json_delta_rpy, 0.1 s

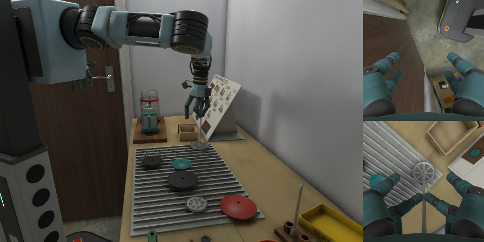R 405 -425 918, 1 8 -100, 97 -26 -1, 78, tips 19 -47 131, 19 47 131, -19 9 126, -19 -8 125. L 383 202 999, 0 0 -100, -97 -26 0, 80, tips 19 48 131, 19 -48 131, -19 -48 131, -19 48 131. Base. Camera -470 -758 1201, 86 40 -32, 42 -91 -1

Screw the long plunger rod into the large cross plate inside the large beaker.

{"right": {"position": {"x": 0.5, "y": 2.1, "z": -3.8}, "rotation": {"roll": -0.2, "pitch": 0.2, "yaw": 0.6}}, "left": {"grip": 0.72}}
